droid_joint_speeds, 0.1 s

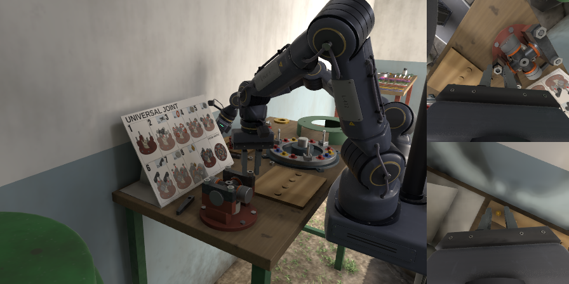R joints 5 67 22 53 -37 36 -11, 749 -94 900, 48 28 -83, 50 -86 0, 27. L joints 40 15 48 120 -37 58 160, 361 238 984, 0 0 -100, 76 66 0, 24. Torso joints 532. Base. Camera -43 1003 1375, 54 -77 -34, -82 -58 1

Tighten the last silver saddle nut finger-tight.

[0.00, 0.00, 0.00, 0.00, 0.00, 0.00, 0.00, 0.75, 0.00, 0.00, 0.00, 0.00, 0.00, 0.00, 0.00, 0.94, 0.000, 0.000, 0.000, 0.00]
